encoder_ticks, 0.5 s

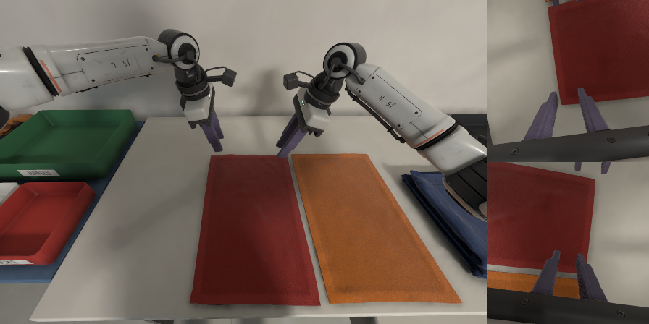R joints 71 26 -55 76 -103 94 133, 572 -111 906, 7 32 -94, 100 -1 7, 31. L joints 99 21 -100 70 -79 74 138, 593 74 917, 13 -19 -97, -99 -1 -14, 39. Torso joints 314. Base. Head 0 46. Camera 151 0 1284, 70 0 -72, 0 -100 0
2856,2347,1421,2913,880,3121,3557,31,3174,2286,916,2846,1155,2886,3616,39,314,0,0,2048,2049,2569

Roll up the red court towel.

2942,2313,1329,2870,860,3117,3564,31,3173,2286,916,2845,1155,2886,3615,39,314,0,0,2048,2049,2568
